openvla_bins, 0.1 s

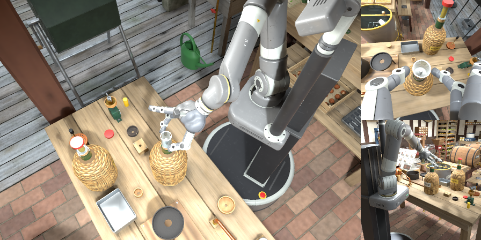R -43 64 1028, -64 58 50, -40 -81 43, 53, tips 0 -39 176, 30 123 158, 0 37 178, -30 124 157. Base. Camera 1249, 0 -50 -86

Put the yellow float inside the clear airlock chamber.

133 123 124 128 128 128 71 128 128 128 128 128 128 128 127 128 128 128 128 128 128 128
